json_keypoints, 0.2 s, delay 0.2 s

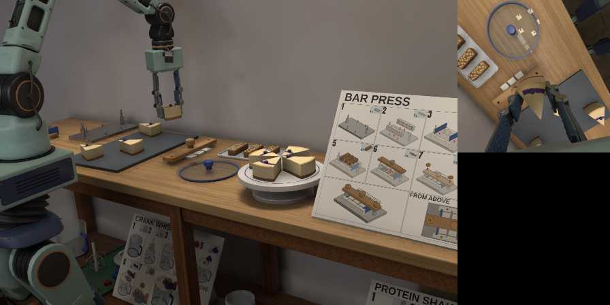R 511 -38 168, 0 0 -100, -94 35 0, 48. Base. Camera -711 -1234 538, 75 60 -29, 61 -79 -8
{"arm": {"points": [511.1, -38.3, 287.7, 542.7, -49.8, 167.5, 478.6, -25.8, 167.8]}, "base": [0.0, 0.0, 0.000]}

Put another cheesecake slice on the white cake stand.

{"arm": {"points": [478.3, -150.1, 288.2, 508.0, -165.5, 168.2, 447.6, -135.3, 168.3]}, "base": [0.0, -0.1, 0.000]}
